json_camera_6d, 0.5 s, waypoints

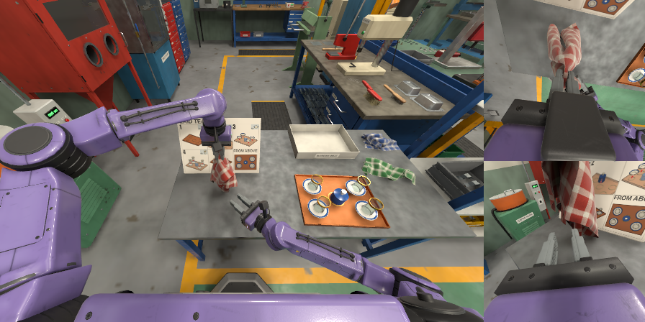R -22 158 648, -70 -42 58, 71 -54 45, 30. L -83 -20 600, 0 64 77, 100 0 0, 10. Base. Head 0 50. Camera 1541, 0 -64 -77
{"right": {"position": [-0.022, 0.158, 0.648], "rotation": [-0.121, -0.725, -0.678, 0.706, -0.543, 0.455], "gripper": 0.030}, "left": {"position": [-0.083, -0.020, 0.600], "rotation": [0.002, -0.769, 0.639, 1.000, 0.000, -0.003], "gripper": 0.010}, "base": [0.000, 0.000, 0.000], "head": [0.002, 0.872]}

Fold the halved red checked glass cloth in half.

{"right": {"position": [-0.022, 0.158, 0.648], "rotation": [-0.120, -0.725, -0.678, 0.706, -0.543, 0.455], "gripper": 0.030}, "left": {"position": [-0.083, -0.020, 0.599], "rotation": [0.002, -0.769, 0.639, 1.000, 0.001, -0.003], "gripper": 0.005}, "base": [0.000, 0.000, 0.000], "head": [0.003, 0.872]}
